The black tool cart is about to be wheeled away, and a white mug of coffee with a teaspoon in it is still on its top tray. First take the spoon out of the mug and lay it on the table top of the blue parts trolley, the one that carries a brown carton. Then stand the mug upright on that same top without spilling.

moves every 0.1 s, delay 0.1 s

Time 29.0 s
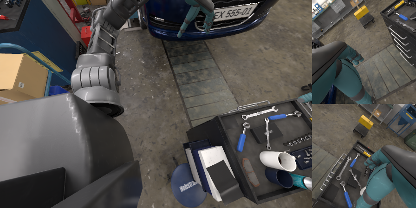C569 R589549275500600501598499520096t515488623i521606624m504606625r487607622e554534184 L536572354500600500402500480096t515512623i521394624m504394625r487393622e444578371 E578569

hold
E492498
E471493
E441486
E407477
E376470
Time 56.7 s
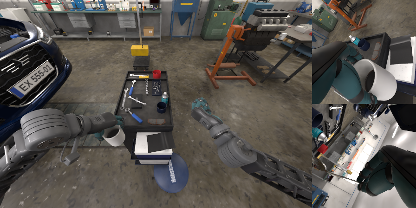C550 R551589328536500593407500536000t515539624i523551626m506552625r490543556e633597227 L452604299488598513427500432071t515495625i524409626m506409625r490458556e370602241 E500550

hold
hold
L499499501
hold
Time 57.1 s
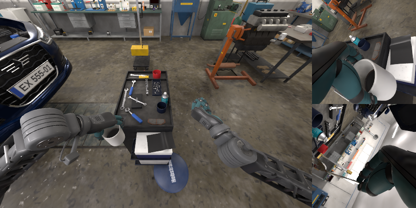C550 R551589328536500593407500536000t515539624i523551626m506552625r490543556e633597227 L451604300488598513427500432071t515495625i524409626m506409625r490458556e370602241 E500550

hold
Le503506501
L501499500e510517504
Le517525507
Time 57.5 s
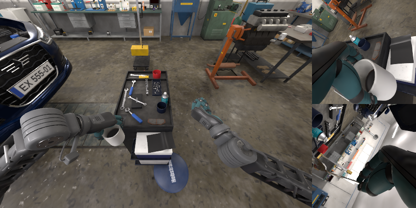C550 R551589328536500593407500536000t515539624i523551626m506552625r490543556e633597227 L451604300488598513427500432071t515495625i524409626m506409625r490458556e371603241 E500550

Le520528507
Le521527507
hold
Le507508503
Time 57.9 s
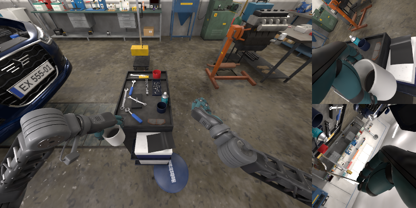C550 R552589328536500593407500536000t515539624i523551626m506552625r490543556e633597227 L451604300488599513427500432071t515495625i524409626m506409625r490458556e378613243 E500550

hold
hold
hold
B500501501
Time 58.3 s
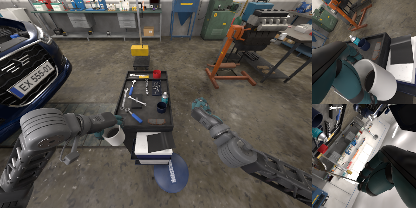C550 R551589328536500593407500536000t515539624i523551626m506552625r490543556e633597227 L451604300488598513427500432071t515495625i524409626m506409625r490458556e380615244 E500550

B500501504
B500500508
B500500512
B500500517
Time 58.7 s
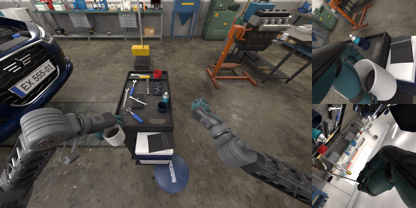C550 R551589328536500593407500536000t515539624i523551626m506552625r490543556e633597227 L451604300488598513427500432071t515495625i524409626m506409625r490458556e380615244 E500550

B500500521
B500501525
L500498500 B500501528
B500502532
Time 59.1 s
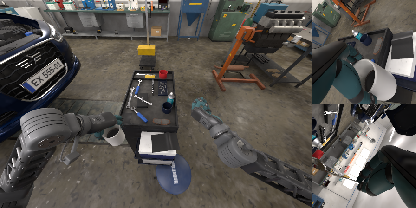C550 R552589328536500593407500536000t515539624i523551626m506552625r490543556e633597227 L451604300488598513427500432071t515495625i524409626m506409625r490458556e380615244 E500550

B500502536
L500499500 B501503540
B501504544
B501505547
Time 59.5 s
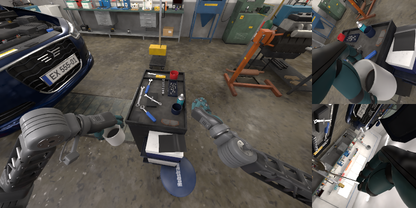C550 R552589328536500593407500536000t515539624i523551626m506552625r490543556e633597227 L451604300488598513427500432071t515495625i524409626m506409625r490458556e380615244 E500550

B501506551
B501507554
B502508558
B503509560
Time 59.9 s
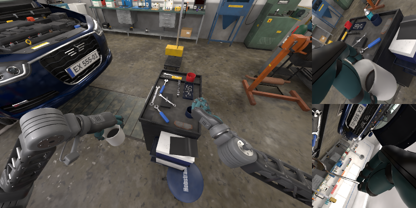C550 R552589328536500593407500536000t515539624i523551626m506552625r490543556e633597227 L451604300488598513427500432071t515495625i524409626m506409625r490458556e380615244 E500550

B504511564
B505513567
B507514570
B509516572
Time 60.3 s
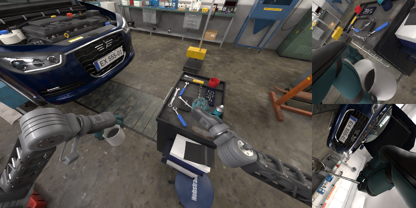C550 R552589328536500593407500536000t515539624i523551626m506552625r490543556e633597227 L451604300488598513427500432071t515495625i524409626m506409625r490458556e380615244 E500550

B510517575
B512519577
B514519580
B517520582
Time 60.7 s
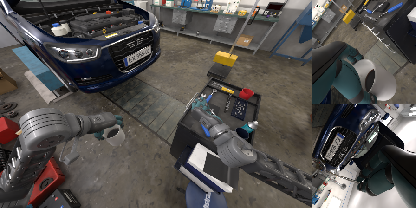C550 R552589328536500593407500536000t515539624i523551626m506552625r490543556e633597227 L451604300488598513427500432071t515495625i524409626m506409625r490458556e380615244 E500550

B519521584
B522522586
B525521588
B528520589
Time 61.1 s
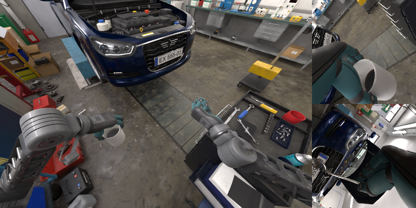C550 R552589328536500593407500536000t515539624i523551626m506552625r490543556e633597227 L451604300488598513427500432071t515495625i524409626m506409625r490458556e380615244 E500550

B531520590
B533519591
B536518593
B538516593
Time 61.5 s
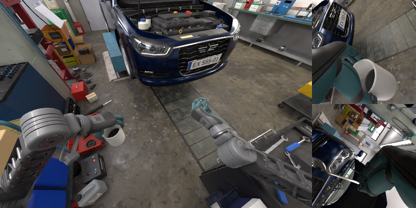C550 R552589328536500593407500536000t515539624i523551626m506552625r490543556e633597227 L451604300488598513427500432071t515495625i524409626m506409625r490458556e380615244 E500550

B540513594
B541510594
Lt503468496i498517500r500499499 B542508595
B543506595
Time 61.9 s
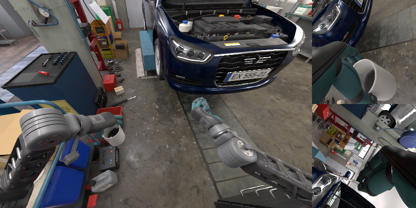C550 R552589328536500593407500536000t515539624i523551626m506552625r490543556e633598227 L451604300488598513427500432071t515495625i524409626m506409625r490458556e380615244 E500550

B543503595
B543500595
B542497594
B541494594
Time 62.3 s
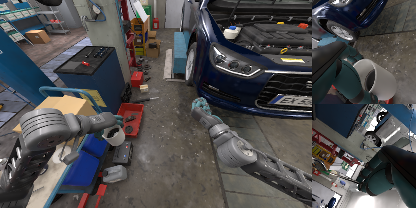C550 R551589328536500593407500536000t515539624i523551626m506552625r490543556e633598227 L451604300488598513427500432071t517495625i524409626m506409625r490457555e380615244 E500550

B539491593
B538489592
Lt500468496m500515499 B536487591
B533486590
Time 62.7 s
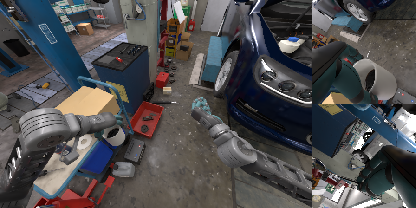C550 R552589328536500593407500536000t515539624i523551626m506552625r490543556e633598227 L451604300488598513427500432071t517495625i524409626m506409625r490457555e380615244 E500550

B530485588
B527484586
B524483584
B522483583
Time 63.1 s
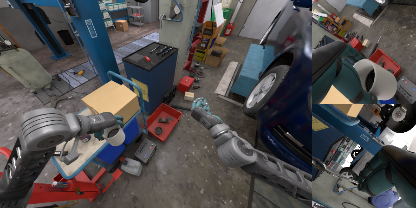C550 R551589328536500593407500536000t515539624i523551626m506552625r490543556e633598227 L451604300488598513427500432071t516495625i524409626m506409626r490457555e380615244 E500550

B520483581
B517484579
B514485576
B512485573
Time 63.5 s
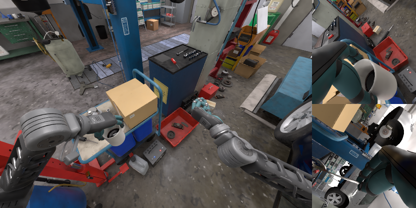C550 R552589328536500593407500536000t515539624i523551626m506552625r490543556e633598227 L451604300488598513427500432071t516495625i524409626m506409626r490457555e380615244 E500550

B510486571
B508487568
B506489565
B505490562
